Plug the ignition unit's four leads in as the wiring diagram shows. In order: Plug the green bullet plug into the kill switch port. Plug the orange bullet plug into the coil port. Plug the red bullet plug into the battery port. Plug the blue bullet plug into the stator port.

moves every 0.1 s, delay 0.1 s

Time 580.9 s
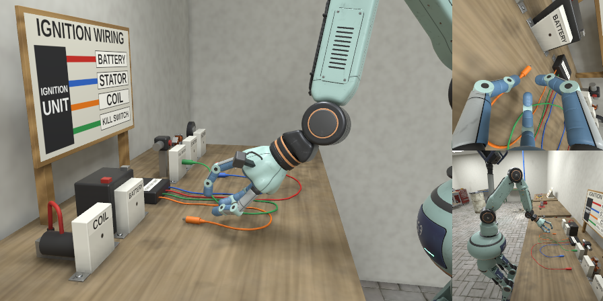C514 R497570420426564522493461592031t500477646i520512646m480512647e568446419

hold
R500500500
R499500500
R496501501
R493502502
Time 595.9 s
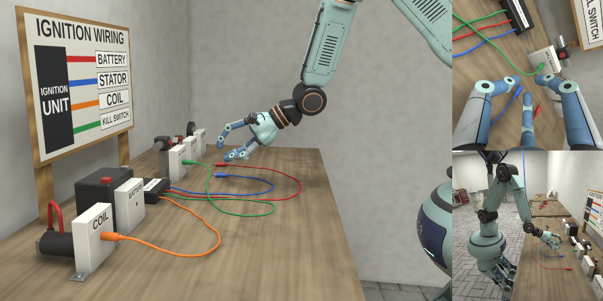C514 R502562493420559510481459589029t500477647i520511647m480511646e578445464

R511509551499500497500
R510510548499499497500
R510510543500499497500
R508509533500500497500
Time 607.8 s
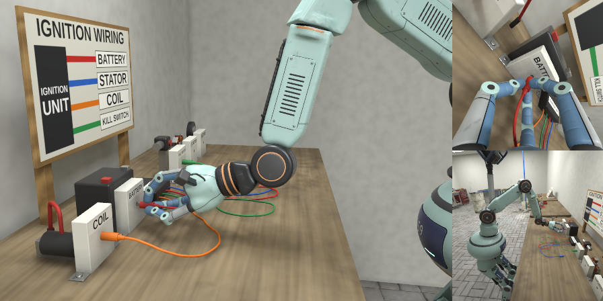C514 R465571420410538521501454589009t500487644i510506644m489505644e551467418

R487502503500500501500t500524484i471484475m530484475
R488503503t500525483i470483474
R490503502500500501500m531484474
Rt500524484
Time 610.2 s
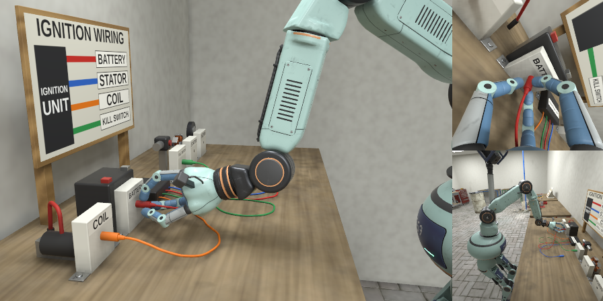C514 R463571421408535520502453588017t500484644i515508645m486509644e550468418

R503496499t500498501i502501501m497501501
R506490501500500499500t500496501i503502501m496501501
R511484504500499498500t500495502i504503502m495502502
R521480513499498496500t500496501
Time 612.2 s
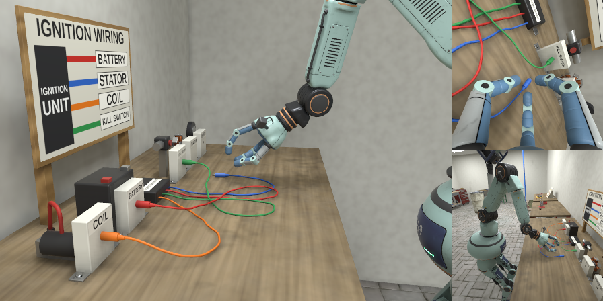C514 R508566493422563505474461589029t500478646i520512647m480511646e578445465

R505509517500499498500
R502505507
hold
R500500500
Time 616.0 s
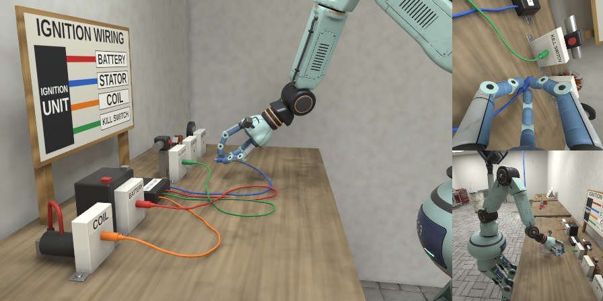C514 R500566503424564504473461588013t500484646i511506644m487508645e577449470

R498475538500504500500
R492479542500505500500
R485484543500505500500
R481492535500504500500
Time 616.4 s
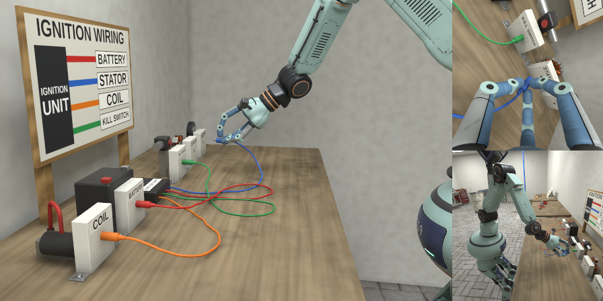C514 R499556518424564509478461590013t500485645i511506644m487508645e581447472

R479497527500503500500
R483500516500503500500
R489501508
R494501503
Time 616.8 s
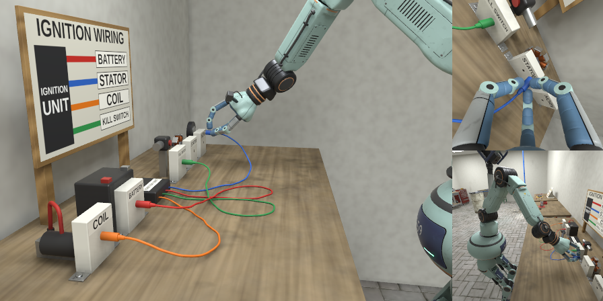C514 R491554530425565512482462591013t500485645i511506644m487508645e578451476

hold
hold
hold
R495499500
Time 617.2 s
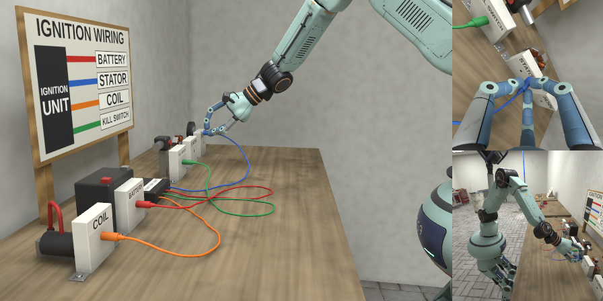C514 R489554531425565513483462591013t500485645i511506644m487508645e577452476

R490499501
R483500501
R478501502
R481505502500500501500
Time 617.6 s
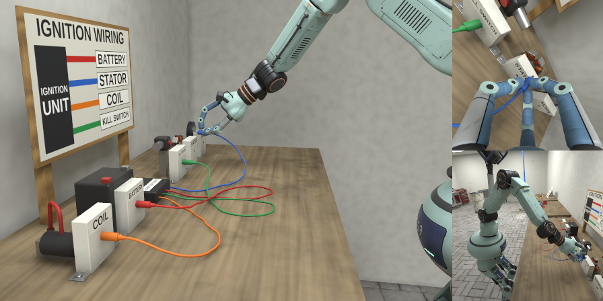C514 R484554531425565513483462591013t500485645i511506644m487508645e576454476

R487508501
R493508501
R498507501
R500506500
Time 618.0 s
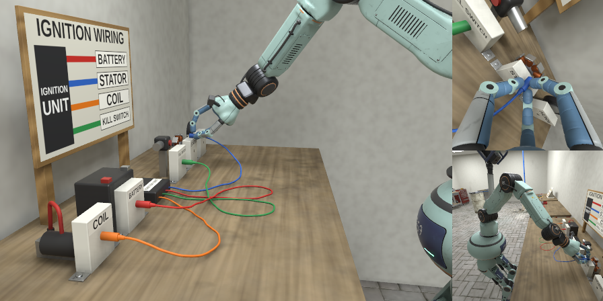C514 R479557532424564513483462591013t500485645i511506644m487508645e572458478

R501506500t500501500
R500506500m500499500
R500506500t500498500i500500499m498500500
Ri499500499m498500500
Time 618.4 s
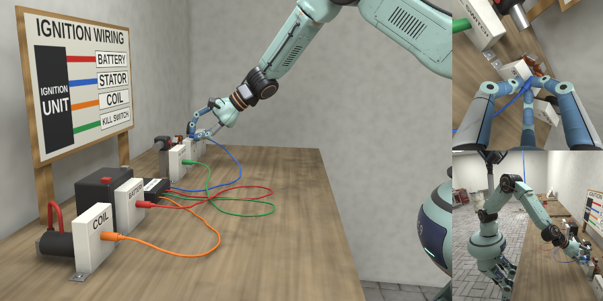C514 R479559532424564513483461591015t500485646i514508646m488509645e571459478

Rm498500500
R500503500i497499499
hold
Ri496498499
Ri495498499
Rt500498501i501501501m498501501
Rt500503499i495497498m505497498
R500502501i495497498m505497498
R500500500
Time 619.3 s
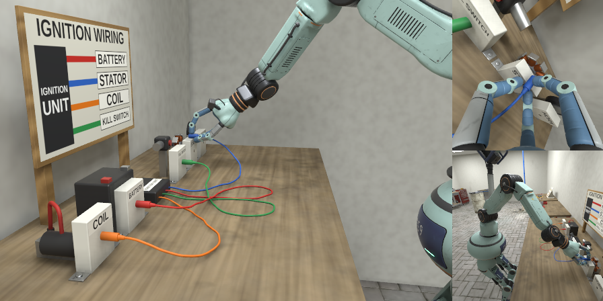C514 R479559532424564513483461591019t500483646i516509646m486509645e571460478

R500500500
R500500500t500502499i494497497
Rt500503499i493497497m504497498
R501497500t500505498i491496496m506496497
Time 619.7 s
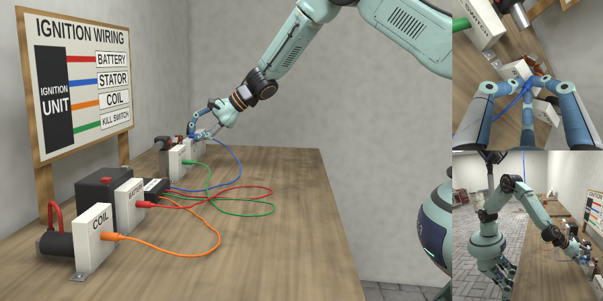C514 R479559532424564513483461591015t500485645i515508646m488507645e571459478

R502494500i491495496m507496496
R507494499500500502500t500506497i492495496m508495496
R512497498501500505500t500507497m510495495
R518503497501500508500t500508496i492495496m510494494
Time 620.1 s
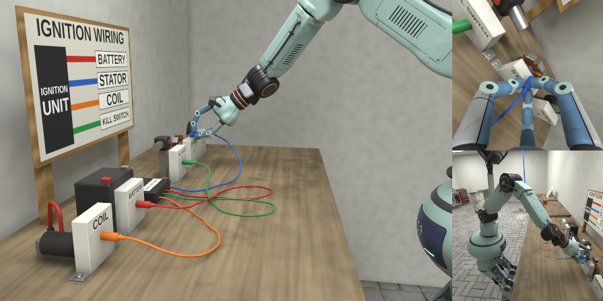C514 R480557532424563513484461591011t500485645i512506644m489506644e572458478

R520510496501500510500t500509496i491495495m511493494
R518516497502500511500t500510496i490494495
R513521499502500511500t500510495i489494494m512491493
R507524500502500510500t500511494i488493493m513491491
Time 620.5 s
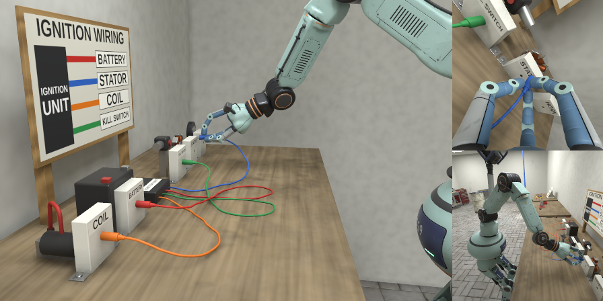C514 R488560530415551515490457590010t500486645i512506644m490507644e574458481

R503524500502500510500t500512494i487493493m514490491
R499519500501500508500i486492492m515489490
R497511501501500505500t500513493i485492491m515488489
R498505500t500514492i485491490m516488488
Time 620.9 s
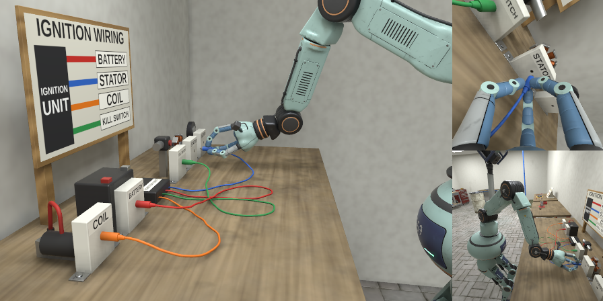C514 R489569531409539516496454589010t500486645i511506645m490506644e571468487

R500502500500500501500t500515492i484491490m517487488
R500500500t500516491i483491489m518487487
Ri482490488m519486486
R499500500t499517490i482490487m520486485
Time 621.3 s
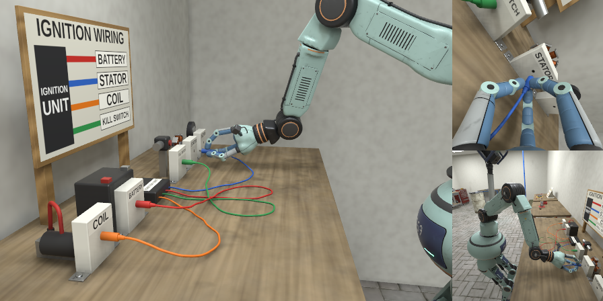C514 R489571531408536516497454589009t500486645i511506644m490506644e570470488

R495500500500498498500t499518490i481489487m520485484
R492500500499497497500
R493500501
R495500501
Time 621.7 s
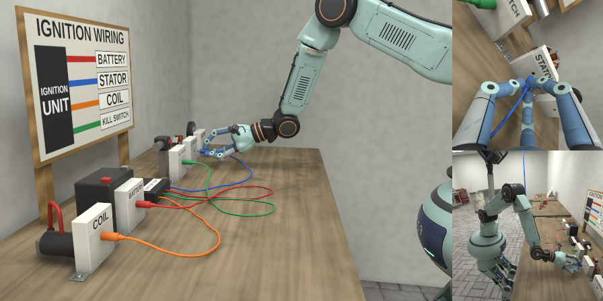C514 R487571531409539514494454589009t500487645i511505644m490506644e570470488

R496500501
R496500501
R496500501501500501500
R495501501501500502500t499518489m520484484
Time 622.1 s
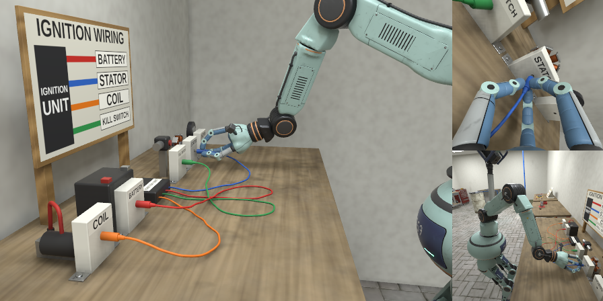C514 R485571531409539513494455589009t500487645i510505644m490506644e569471488

R492502501500500502500t499520488i480488486m522483482
R490502501500500502500t499522485i477487482m525482478
R490502501t499525483i474485479m528480475
R489502501500500501500t499526482i473484478m529480473
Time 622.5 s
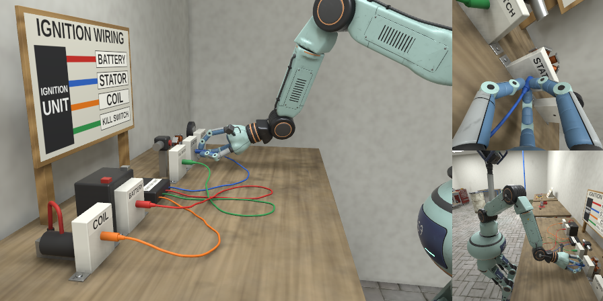C514 R483571531408536514495454589009t500487644i510505644m489505644e568473488

R489503501500500501500t499526483
R492503501t500525484i471484474m530483474
hold
hold
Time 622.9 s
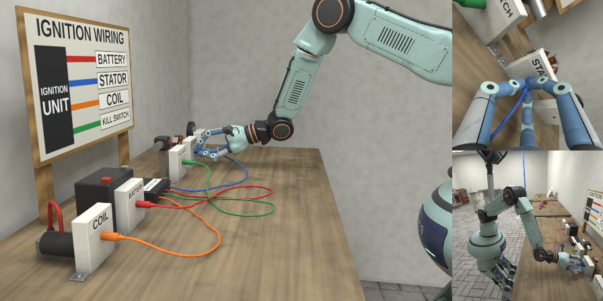C514 R482571532407535514496454588008t500487644i510505644m490506643e568474488

R495502500
R497502500
R499502500
R501501499
hold
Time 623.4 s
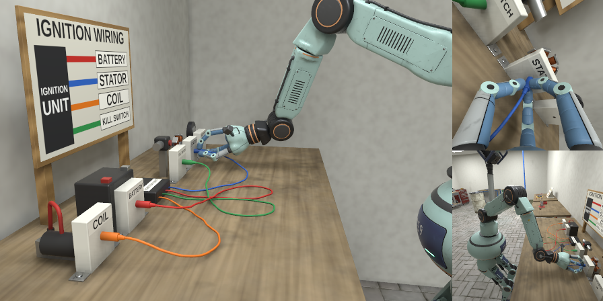C514 R482571532407535514496454588008t500487644i510505644m490506643e568474488

R500501499500500500500
hold
hold
Rt500513493i484490489m516490489
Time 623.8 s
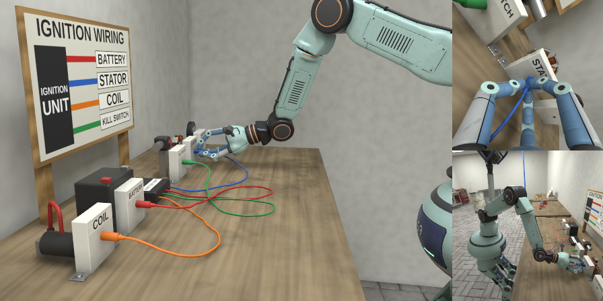C514 R482571531407534514496453588008t500487644i510506644m490506643e568474488

R500501500t500499500i499500500m501500500
Rt500498500i502501500m498501500
Rt500496500i503502500m497502500
hold
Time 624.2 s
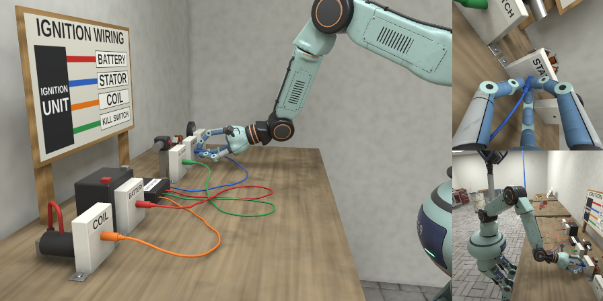C514 R483571531407535514496454588013t500485644i512507645m488508644e568474488

Ri502501500
Rm499500500
hold
Rt500498501i503502501m496501501
R501500500t500496502i504502502m495502502
R502499500t500495502i505503502m495502502
R502498500m496502502
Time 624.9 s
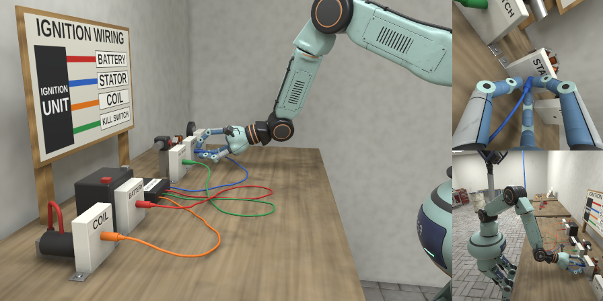C514 R483571531407535514496454588021t500481645i516509645m484509645e568474488

R504493499500500499500
R507486499500500497500
R513478498500500495500
R520470496499501493500
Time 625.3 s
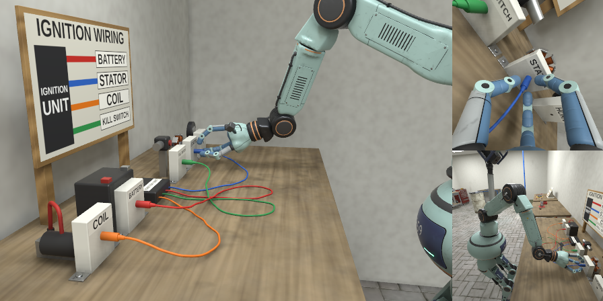C514 R485568531408537514495454588029t500478646i519511646m481511646e569470487

R528465495498501491500t500488500i511506500m489506500
R535464494498501490500t500482500i515509500m485509500
R536468494499500490500
R534472494499500491500t500492500
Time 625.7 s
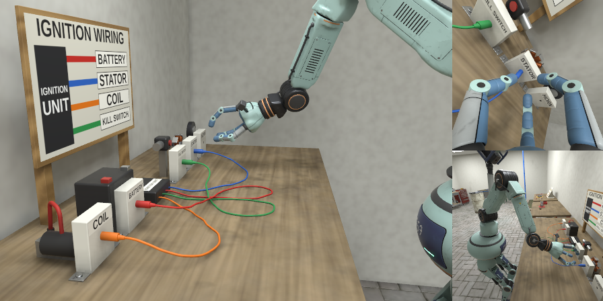C514 R496554529413548514491456589047t500468646i527515647m473515647e580453479

R527479496499500493500
R518487497499500495500
R510493499499500497500
hold
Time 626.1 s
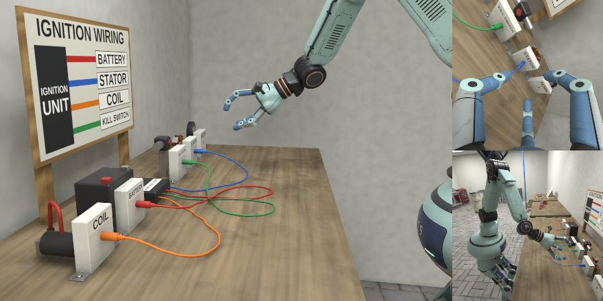C514 R508545527419556514487458590064t500460646i534520647m466520647e589442472

hold
hold
R500500499
hold
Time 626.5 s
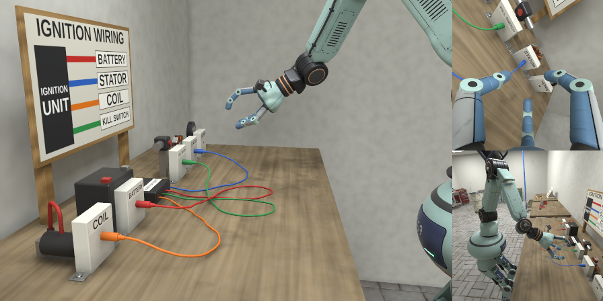C514 R509544527419557514486459590064t500460646i534520647m466520647e590441471

R500500500
hold
hold
hold
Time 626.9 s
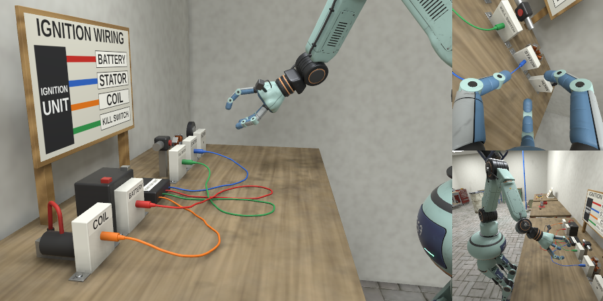C514 R509544527419557513486459590064t500460646i534520647m466520647e590441471

hold
hold
hold
hold
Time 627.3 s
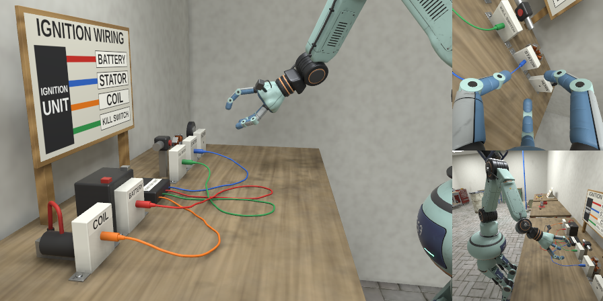C514 R509544527419557514486459590064t500460646i534520647m466520647e590441471

done
